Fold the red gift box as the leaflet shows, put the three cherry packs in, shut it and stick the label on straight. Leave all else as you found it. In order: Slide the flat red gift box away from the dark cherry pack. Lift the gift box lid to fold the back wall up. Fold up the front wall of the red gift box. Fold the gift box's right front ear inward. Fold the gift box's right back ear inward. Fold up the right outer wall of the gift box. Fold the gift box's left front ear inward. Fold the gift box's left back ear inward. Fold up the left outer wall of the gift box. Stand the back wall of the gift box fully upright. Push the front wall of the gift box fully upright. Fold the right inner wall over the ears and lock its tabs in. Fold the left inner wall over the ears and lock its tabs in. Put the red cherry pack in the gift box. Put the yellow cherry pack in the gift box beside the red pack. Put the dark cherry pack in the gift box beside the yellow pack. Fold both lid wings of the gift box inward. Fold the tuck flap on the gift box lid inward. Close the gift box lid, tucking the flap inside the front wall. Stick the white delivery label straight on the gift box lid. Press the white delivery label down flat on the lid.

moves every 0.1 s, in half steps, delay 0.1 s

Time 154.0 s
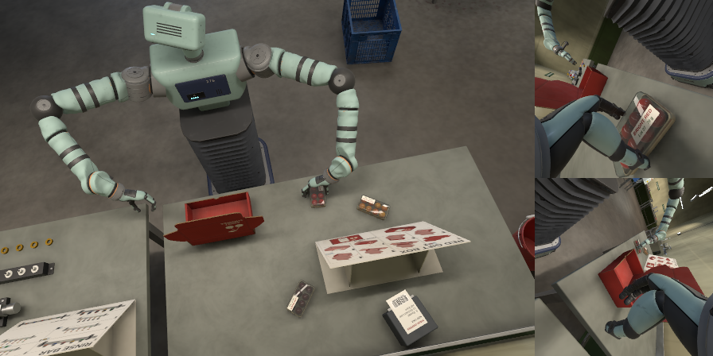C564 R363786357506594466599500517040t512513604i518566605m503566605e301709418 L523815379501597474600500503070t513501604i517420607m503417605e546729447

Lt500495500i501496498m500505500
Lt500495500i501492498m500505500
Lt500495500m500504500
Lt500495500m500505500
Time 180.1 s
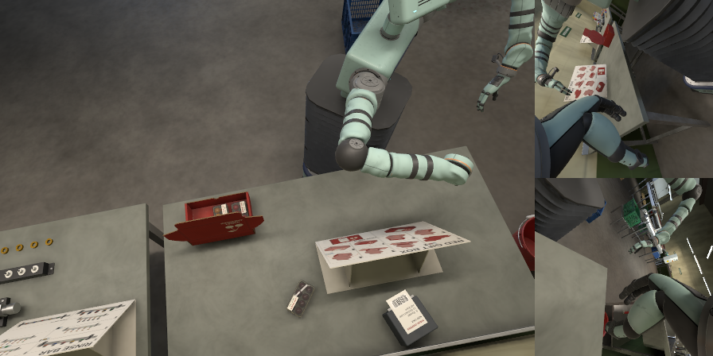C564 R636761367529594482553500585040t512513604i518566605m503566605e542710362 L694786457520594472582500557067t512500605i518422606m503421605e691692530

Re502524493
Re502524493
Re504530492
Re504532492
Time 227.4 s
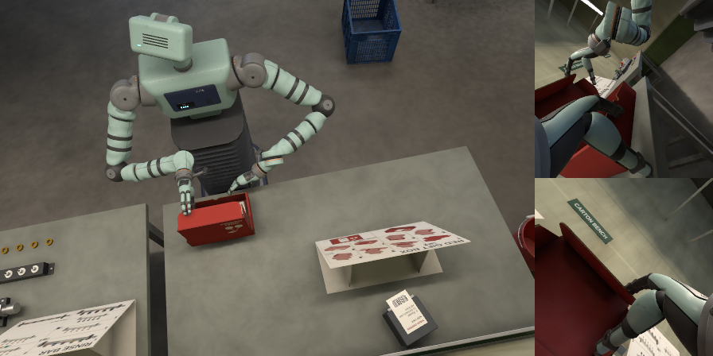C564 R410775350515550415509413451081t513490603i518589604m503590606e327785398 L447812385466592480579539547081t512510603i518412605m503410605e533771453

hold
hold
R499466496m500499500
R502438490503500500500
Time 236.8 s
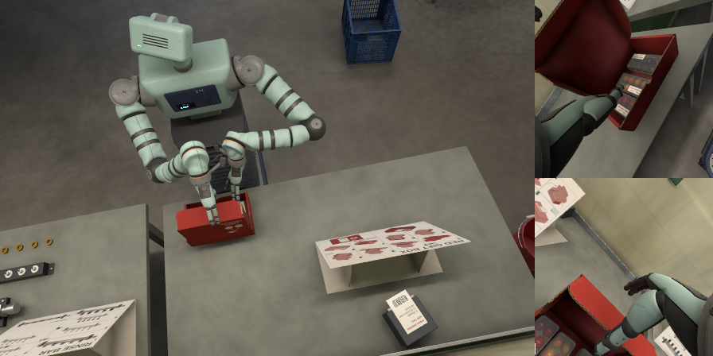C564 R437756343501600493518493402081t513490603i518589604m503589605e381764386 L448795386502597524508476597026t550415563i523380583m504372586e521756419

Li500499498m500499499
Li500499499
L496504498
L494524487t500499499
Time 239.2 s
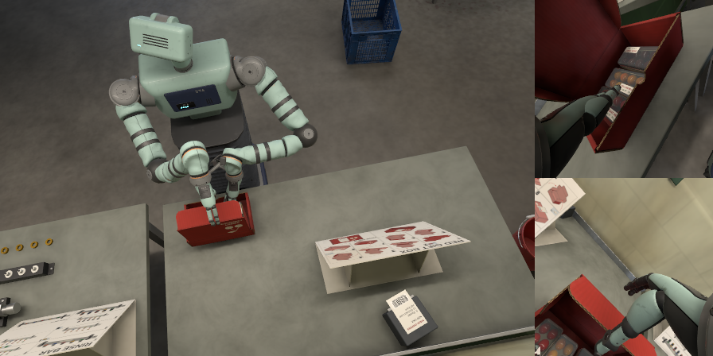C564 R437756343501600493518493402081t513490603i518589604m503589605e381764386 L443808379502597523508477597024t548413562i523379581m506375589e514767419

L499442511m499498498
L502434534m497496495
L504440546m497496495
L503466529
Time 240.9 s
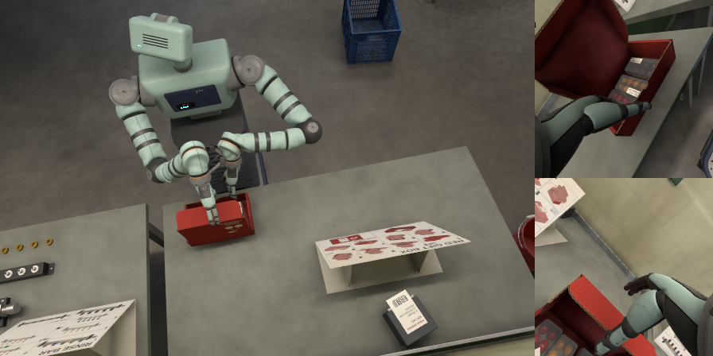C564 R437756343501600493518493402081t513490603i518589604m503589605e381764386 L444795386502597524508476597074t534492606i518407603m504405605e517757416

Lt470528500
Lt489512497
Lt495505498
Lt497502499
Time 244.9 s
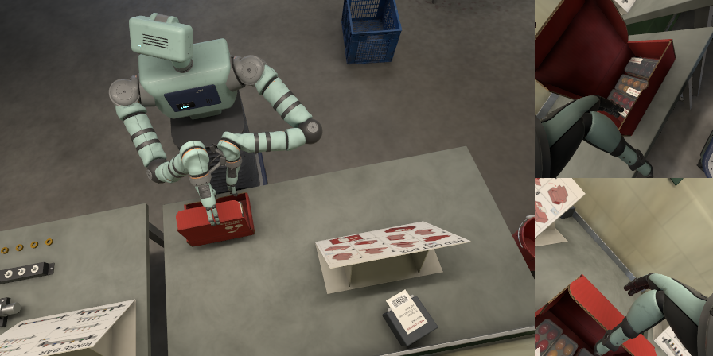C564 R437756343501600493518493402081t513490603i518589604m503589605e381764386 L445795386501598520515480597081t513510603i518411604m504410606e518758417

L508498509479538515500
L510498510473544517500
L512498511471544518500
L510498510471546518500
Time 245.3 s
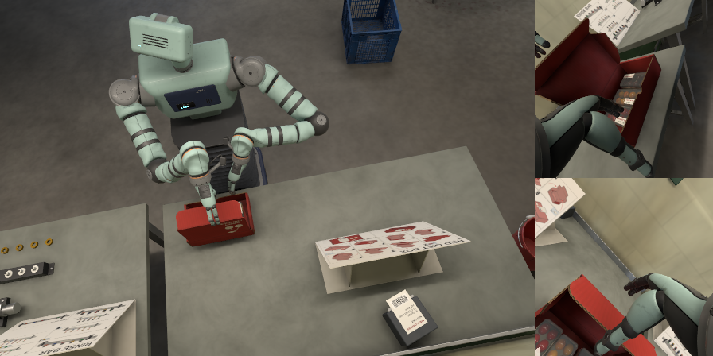C564 R437756343501600493518493402081t513490603i518589604m503589605e381764386 L447795387492600502547502588081t513510603i518411604m504410606e527766434

L510500510470546517500e534516586
L510500510470546517500e531504578
L510500510473546517500e529488567
L511504507473546517500
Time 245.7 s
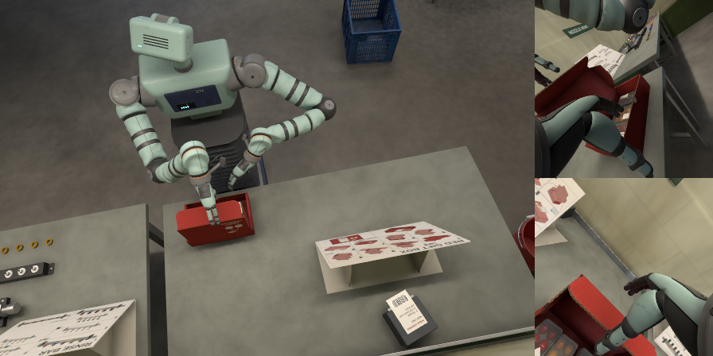C564 R437756343501600493518493402081t513490603i518589604m503589605e381765385 L449795388479597487570524568081t513510603i518411604m504410606e535766451

L508528504477540516500
L506554501482530512500
L499564496488514507500
R498500501503500500500 L492562491
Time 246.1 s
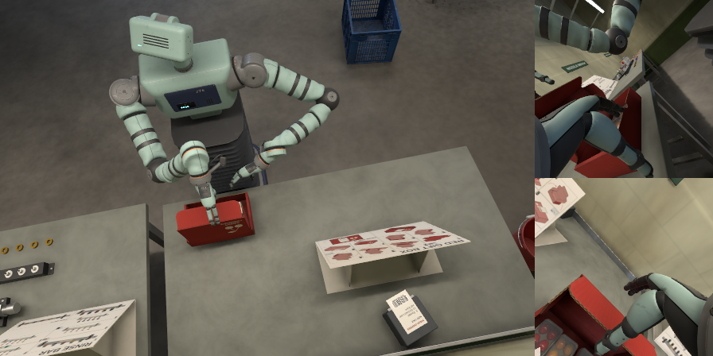C564 R437756343501600493518493402081t513490603i518589604m503589605e381765385 L450807388466592480579540547081t513510603i518411604m504410606e536767457

R500520503514500501500e495496497 L483544488499502498500
R500540503524498501500e488494492 L478520489
R499546506518500500500e477500491 L484504493
R496540514e470508491 L493500498
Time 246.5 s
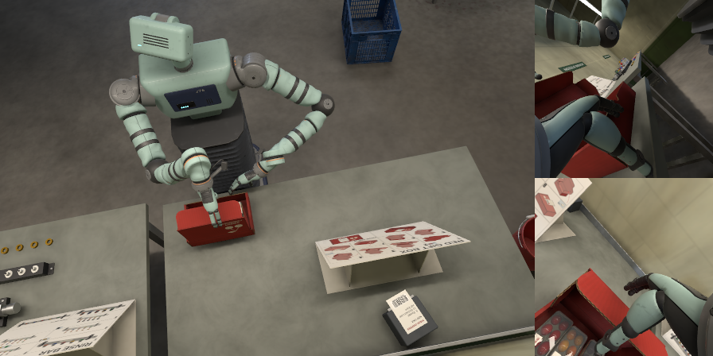C564 R437764344500600505518505402081t513490603i518589604m503589605e378764384 L447812385466592480580539546081t513510603i518411604m504410606e532773455

R492524528500500500500e471510493
R492510540e472504492
R489504553e467494485
R487506560e458478477
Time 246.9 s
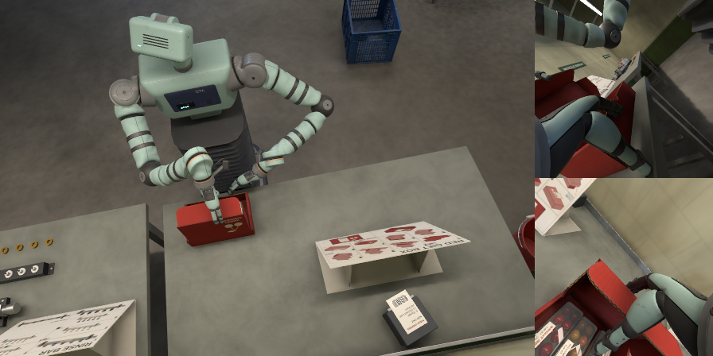C564 R436768352500600505518505402081t513490603i518590604m503590605e371765382 L447812385466592480580539546081t513510603i518411604m504410606e532773454

R485510561e452466473
R485516561e454458473
R487524560e461460478
R489528556i500498501e470464483 Lm499500499
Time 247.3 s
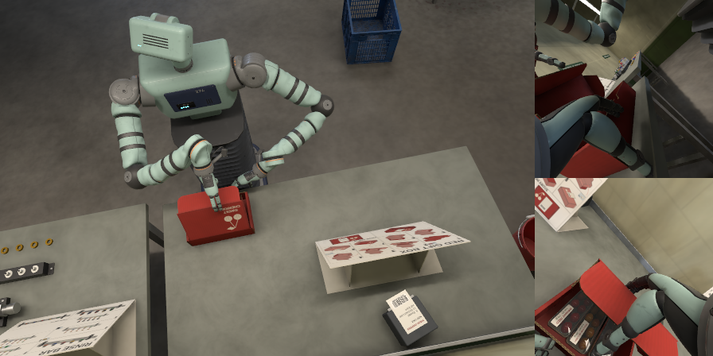C564 R433773366500600504518504402081t513490603i518590603m503591605e361757377 L447812385466592480580539546081t513510603i518411604m504410606e532773455

R489532550e477470488
R490534544m500498500e482476491 L503494503
R493522529i500498500e491486495 L527484517
R496506511i500497500 L557474531
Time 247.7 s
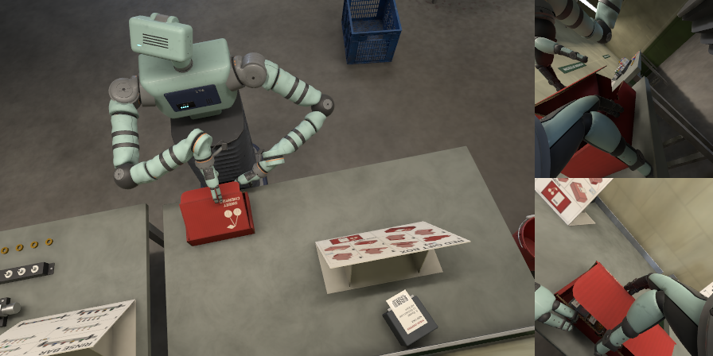C564 R432779373500600504518504402081t513490603i518589604m504590605e358751374 L450811387466592480580539546081t513510603i518411604m503410605e534770456

Rm500498501 L586468533e540430558
Ri500496501 L606468525501498502500e532434567
Ri500495502 L608470505508494504500
Ri500493502 L594470479518486509500
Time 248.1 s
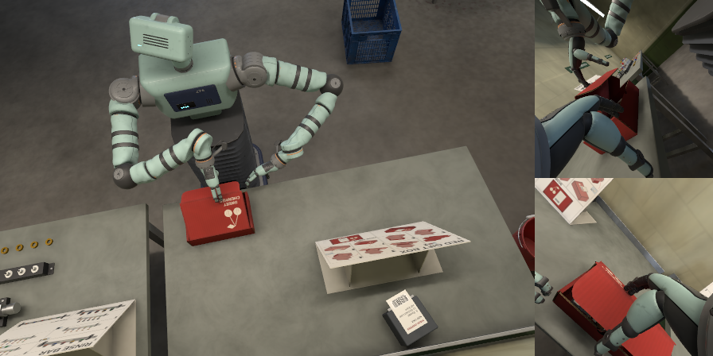C564 R432779373500600505518505402081t513490603i518587604m504589605e357751374 L471805391466592482578539549081t513510603i518411604m503410605e541756469

Ri500493502 L556478439531476516500
Ri500493502 L517486404542466523500
Rm500501500 L500488389549462525500
Ri499495501 L497490389549460525500
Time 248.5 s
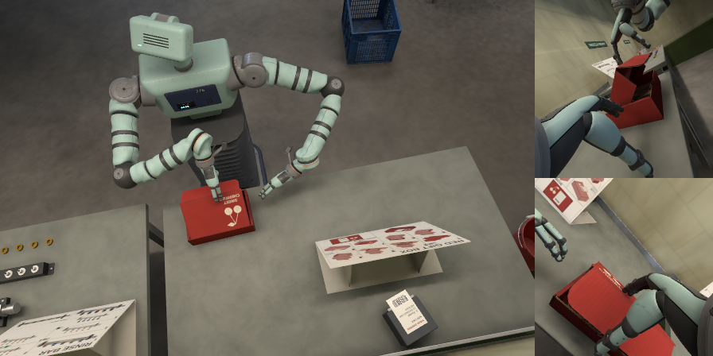C564 R432779373500600505518505402081t513490603i518580606m504589606e357751374 L478801370451587502555529579081t513510603i518411604m503410605e540756456

L495490390549460525500
Ri499498500 L495490393547460523500
L494490401543464521500e462494410
Ri500499500 L495492419535470518500e463492424
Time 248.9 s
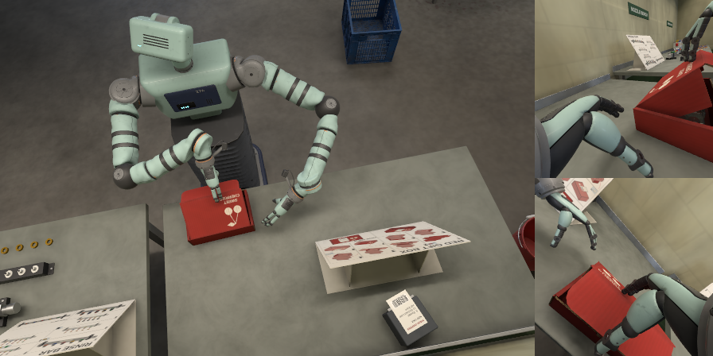C564 R432779373499600505518505402081t513490603i517580606m504589606e358751374 L478800351435575514530508595081t513510603i518411604m503410605e533756436

L496494454520482509500
L496496485507492502500
hold
hold
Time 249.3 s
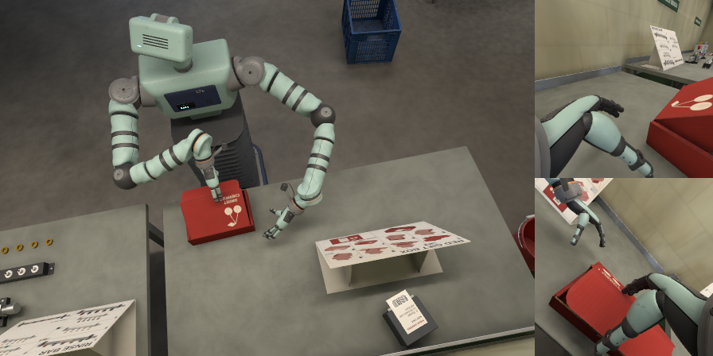C564 R432779373500600505518505402081t513490603i517580606m504589606e358751374 L477799345431571516522500598081t513510603i518411604m503410605e530755430

hold
hold
L496496501
L496496501
hold
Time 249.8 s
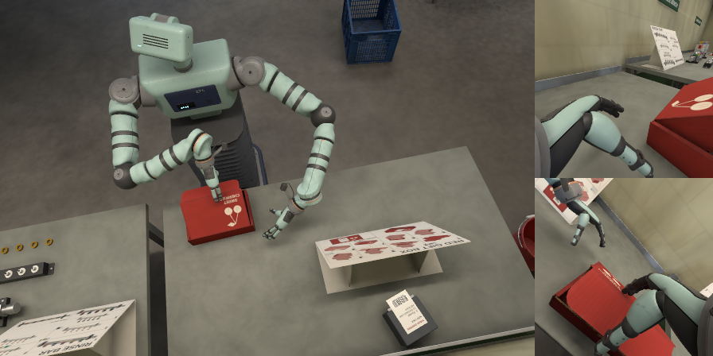C564 R432779373500600505518505402081t513490603i517580606m504589606e358751374 L477799344431571516522500598081t513510603i518411604m503410605e530755430

hold
R493512516478496495500t500505501i500500501m500495499e493496498 L480508511500498500500
R489524527457492491500t500510501i500502499m500489499e490504500 L461520522500496500500
R491518523469494494500t500513501i500503499m500489500 L449530529500496500500
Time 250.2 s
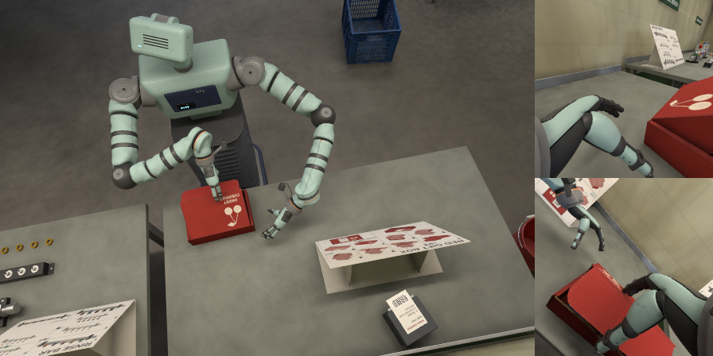C564 R431783376503599486521486403074t513497605i518583606m504582605e357750374 L472803347431571514520500598081t513510603i518411604m503410605e530756431

R495508509490498498500t500512500i500504499m500488500 L441534533500496500500
R498504501t500511500m500502501 L445532524500496500500
R499502498t500501500i500502499m500499500 L455526514
R499500498t500501501i500497501m500499500 L466518509
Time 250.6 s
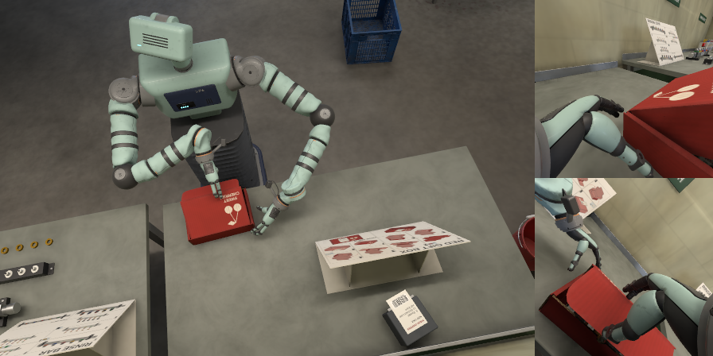C564 R431784376504599484522484404064t513507605i518586605m504580606e356752375 L462809351430571513518500598081t513510603i518411604m503410605e529759431

R497498497t500502500i500496501m500493499 L475510508
R499500498497500500500t500505500i500494501m500494500 L487502503
R499504498490500498500
R499510498475500495500t500503500i500497500m500496500e499532508
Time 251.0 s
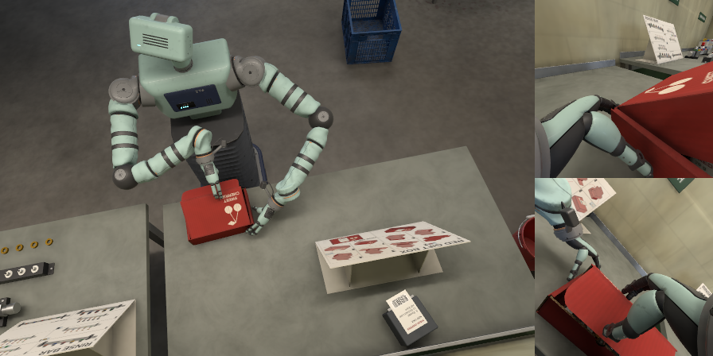C564 R431785375505598481521481404055t513509605i517579607m504575605e356753375 L459811352430570513518500598081t513510603i518411604m503410605e528760430

R499512498458500490500t500503499i500498499m500497500e501544514
R499516498451500488500t500503499i500498499m500497500e501548517
R499516498451500488500t500504499i500498499m500497500e498552520
R499514498451500488500t500505500i500497500m500496500e498550523
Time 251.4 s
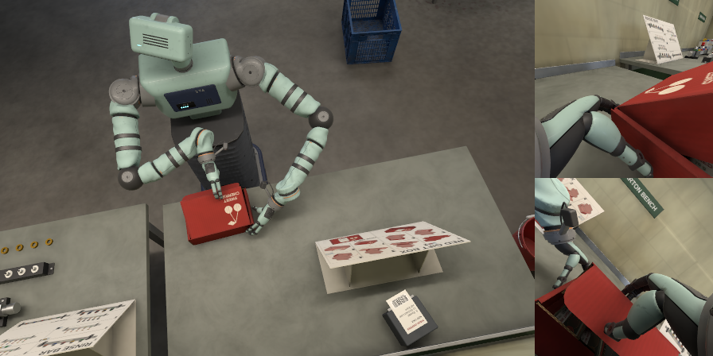C564 R432788373512583446518445419050t513512604i517576606m504572605e356764379 L459811352430571513518500598081t513510603i518411604m503410605e528760430

R499512496451500488500t500505500i500497500m500495500e497540521
R500514497454500488500t500505500i500497500e497532518
R499516498458500490500t500505500i500497500m500495500e500532518 L497498503
R497514500462500492500t501507500i500496500m500495500e498528517
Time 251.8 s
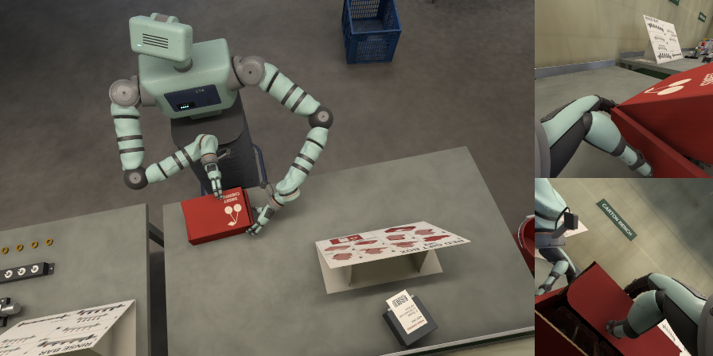C564 R432790371517563425514423438044t513515604i517572606m504570605e356773384 L459811352430571513518500598081t513510603i518411604m503410605e528760430

R497512500471500493500t501508499i500495500m500494500e499522514
R498514501479500494500t501509498i500495499m500493499e499518511
R497514505487500497500t501510498i500494499m500492499e499516511
R496512508500500500500t500508499m500492499e496514511
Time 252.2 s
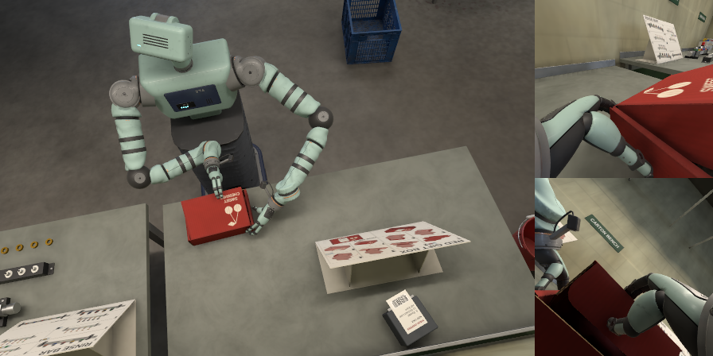C564 R432793372519550415510413452035t513520604i517568605m503567605e356777387 L459811352430571513518500598081t513510603i518411604m503410605e528760430

R496510508508500501500t500504500i500498500e494512508
Rt500501500i501500500m500495499e495506504
R498500501501500502500t500499500i500501500m500497499
R498498501t500499500i500502500m500497500
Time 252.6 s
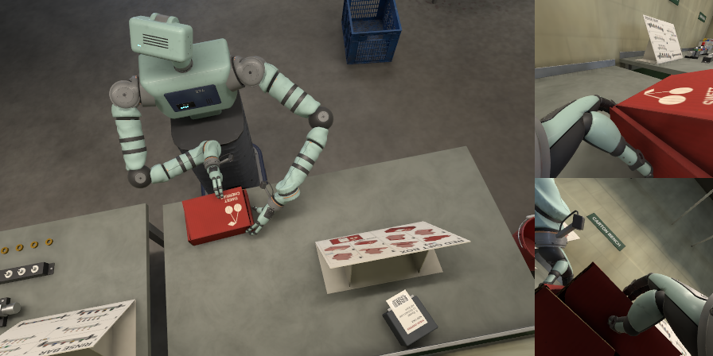C564 R432794373519553417511415448033t513520604i518567605m503565605e355779388 L459811352430571513518500598081t513510603i518411604m503410605e528760430

Rt500498500m500498500
Ri500502500
hold
Rt500499500
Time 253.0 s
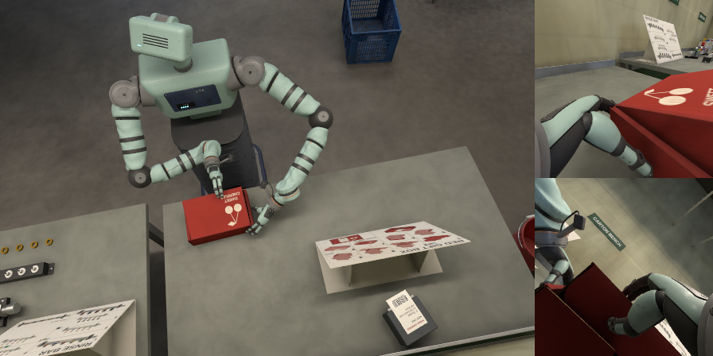C564 R432794373519553417512415448036t513518604i518569605m503565606e355779388 L459811352430571513518500598081t513510603i518411604m503410605e528760430

R497498503506500501500t500498500i500501500
R496500508518498503500t500494501i500502500m500502500e488508505
R495504512528496506500t500490501i500504500m500507500e484512508
R494508515532498507500t500489500m500508499e488512510
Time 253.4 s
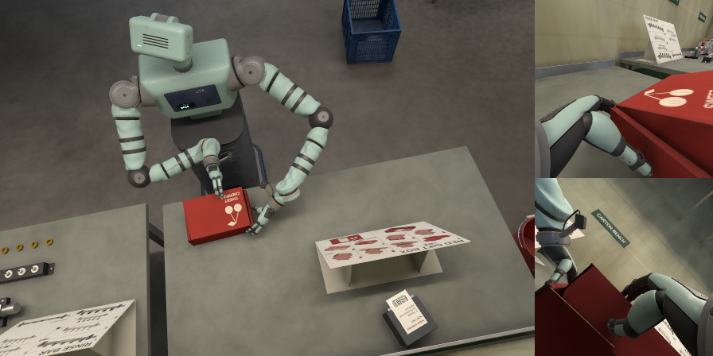C564 R431796375518566427515425436047t513511605i518572605m503571606e353781389 L459811352430571513518500598081t513510603i518411604m503410605e528760430

R494508515535500508500t500492500m500505499e493512511
R494508515536500509500m500502500e495512509
R496506511529500507500e497508505
Re498502504
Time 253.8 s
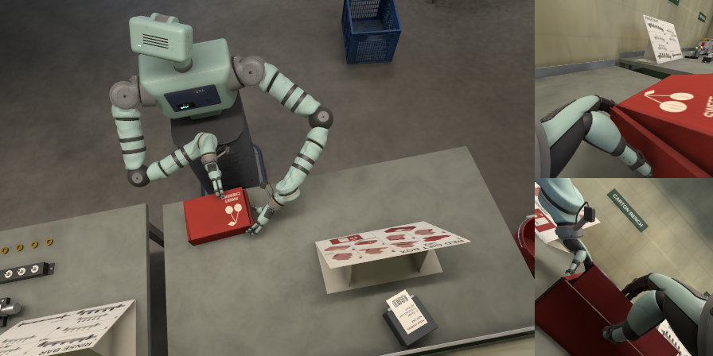C564 R430798378514581443519441421057t513505604i518575605m503575605e352783391 L459811352430570513518500598081t513510603i518411604m503410605e528760430

R497498503503500500500
Ri500498501m500498500
hold
R498502504506500501500i500497501m500497500 L507492499
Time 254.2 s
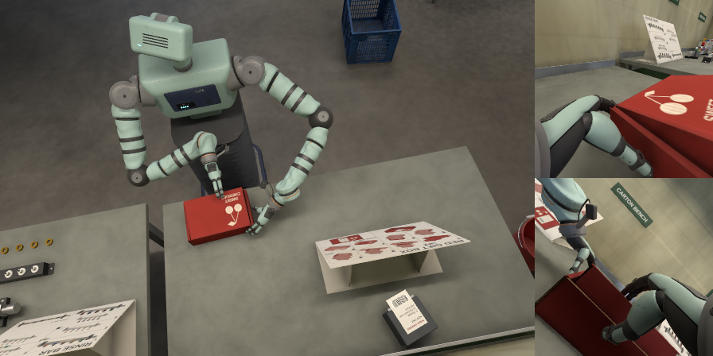C564 R430798378514582444519443420057t513505604i518575606m503575605e351783392 L459811352430571513518500598081t513510603i518411604m503410605e528760430

R498512507519500505500 L527478498
R498518507525500505500i500497500 L546464496499498498500
R498518507519500505500 L560456495
R497518505513500503500m500498499 L566452495
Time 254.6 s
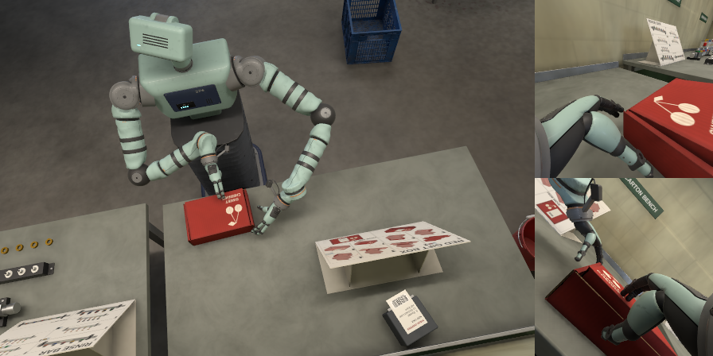C564 R430802379511589457521455413056t513505604i518573606m503574605e351786394 L469805351431571512517500599081t513510603i518411604m503410605e531756434

R495520504 L561456496
R497516503i500498499m500498499e498494491 L543466496
R498508501 L519482498
Ri500499499m501498500
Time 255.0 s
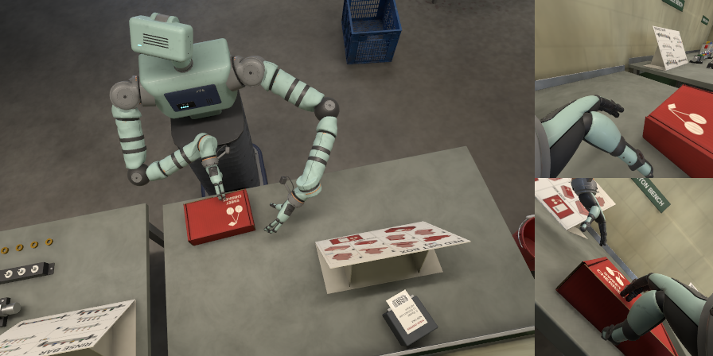C564 R430806379511591459521458412054t513505604i518571605m503573604e351785393 L479799349431571512517500598081t513510603i518411604m503410605e534754436

hold
Ri500501500m500499501 L497496503
Ri500502501m500499501
hold
R498490501t500505500i500493500m500495500
R497474500t500511500i500488500m500489500
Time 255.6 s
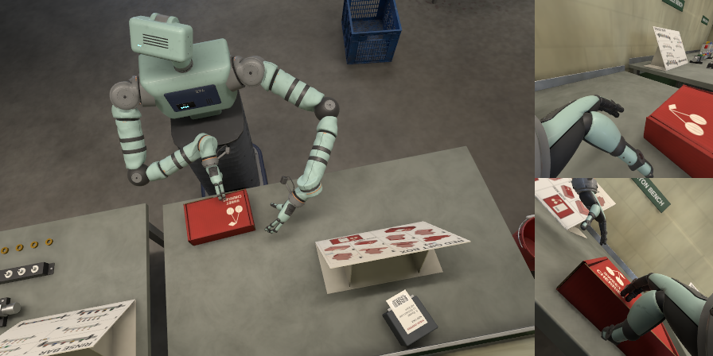C564 R430806380511591459521458412055t513505604i518573606m504572605e351785393 L479799350431571512517500598081t513510603i518411604m503410605e534754436

R487448490498500501500t500508500i500492500m500493500
R468420474494500499500t500507500i500498500m500498500e480480482
R449410451490500498500t500499500i500498500m500499500e455454464 L497496503500498500500
R435426424486502496500t500503500m500497500e424424451
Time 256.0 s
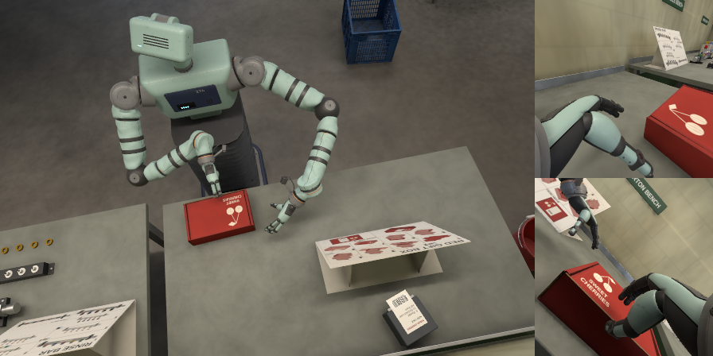C564 R426793375511590457521455413038t513514605i518564605m504565605e346781389 L479799350430571512517500599081t513510603i518411604m503410605e534754436

R425442406483502496500t500507499i500494499e402402453 L498496501500500500500
R422446401482502497500t500501500i500499500m500499500e395394467
R422446401482502497500t500504500i500497500m500498500e399396487
R420446403482502497500t500499500i500501500m500499500e404404503
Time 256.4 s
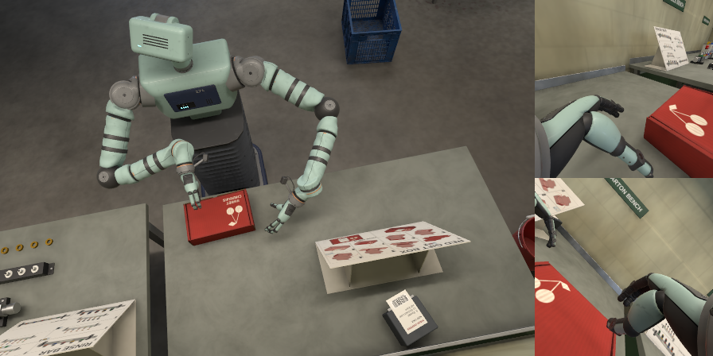C564 R410780354513583446518445419031t513517604i518560605m504562605e324759382 L479798349430571512517500599081t513510603i518411604m503410605e534754436

R414448408482502497500i500501500e407414519
R405452415483502496500e411424534
R395454426483500496500e411430550
R384460440483500496500e417438563
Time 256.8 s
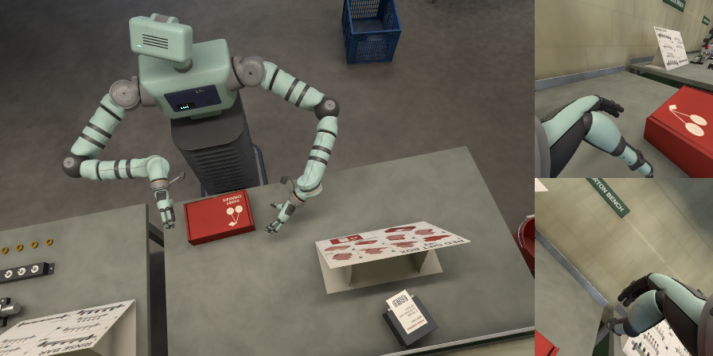C564 R390769333514575436516434427031t513517604i518561605m504561605e303741390 L479798350430571512517500599081t513510603i518411604m503410605e534754436

R377464454485498494500e423440573
R373466459486498496500e430442578
R373468462486498496500e447454574 L498498501
R373468462486500496500e459458567
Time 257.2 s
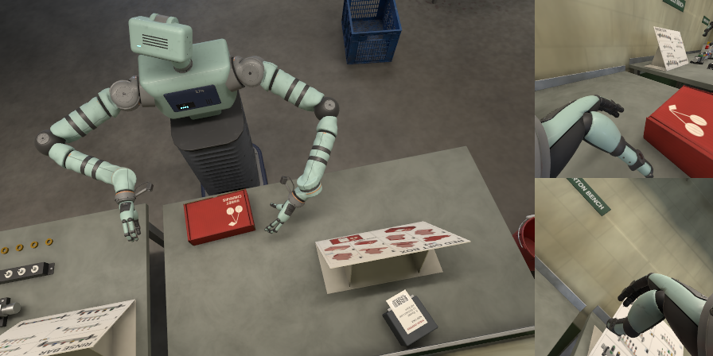C564 R359760321518566427514425436031t513517604i518561605m504561605e288729407 L478798350430571512517500599081t513510603i518411604m503410605e534754436

R373468465486500499500
R373468465486498499500
R371466469487498497500
R370472477490500498500
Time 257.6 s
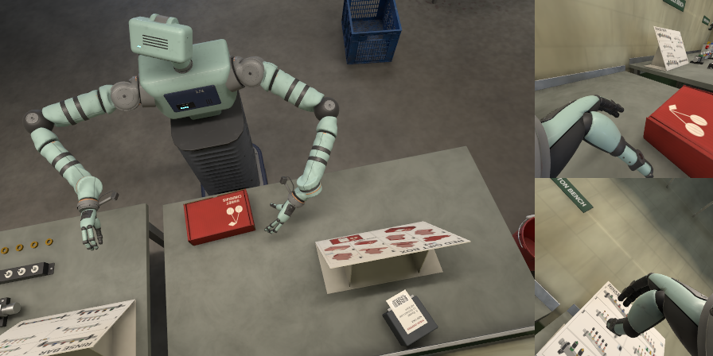C564 R331754313520558421514419444032t513517604i518561605m504561605e282722419 L478798349430571512517500599081t513510603i518411604m503410605e534754436

R385478489493502498500
R422486502
R452492508500502500500e493508516
R462494508e487532521
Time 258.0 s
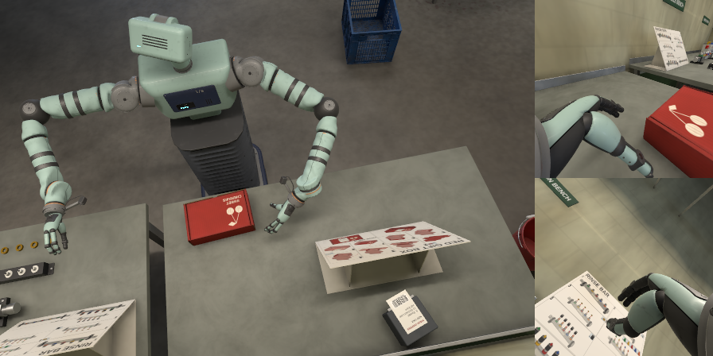C564 R312751312520556420512417445032t513517604i518561605m504561605e281720425 L478798349430571512517500599081t513510603i518411604m503410605e534754436

R459494510500502500500e483550527
R455492511500502500500e484560528
R452492514500504500500e483578532
R447492515503504500500e491632536
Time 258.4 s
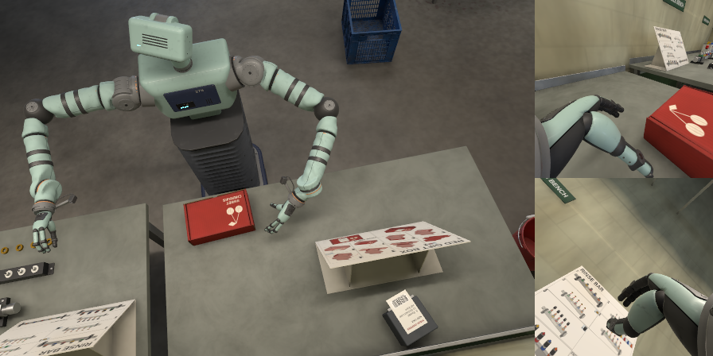C564 R303750313518557420512418444032t513517604i518561605m504561605e277732432 L478798349430571512517500599081t513510603i518411604m503410605e534754436

R437492521503504500500e507660531
R432494525503506500500e515614519
R435494528503504500500
R414492534507506502500
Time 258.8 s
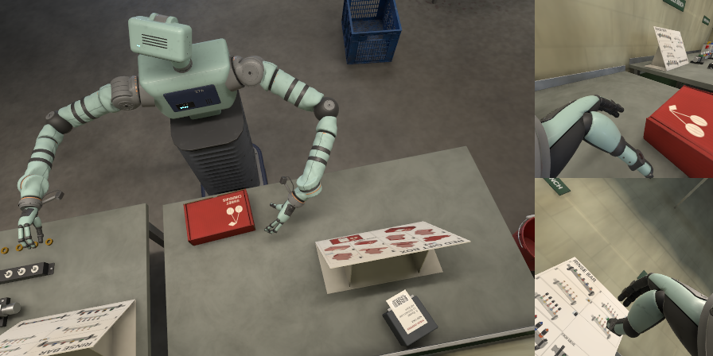C564 R288750318515560421510420441032t513517604i518561605m504561605e279756438 L478798349430571512517500599081t513510603i518411604m503410605e533754436

R389492545510508502500
R379492555510508502500
R379492563510508502500
R386490573511508501500
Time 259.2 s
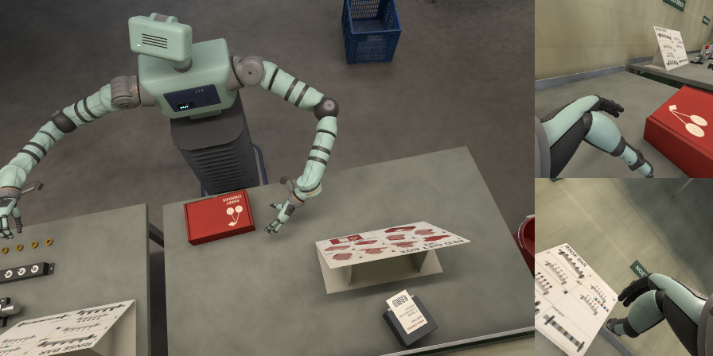C564 R262749330510566425508425435032t513517604i518561605m504561605e278756443 L478798349430571512517500599081t513510603i518411604m503410605e533754436

R391490579511510501500
R392490583510510502500
R395488583510510502500
R406488575511508501500e495468509
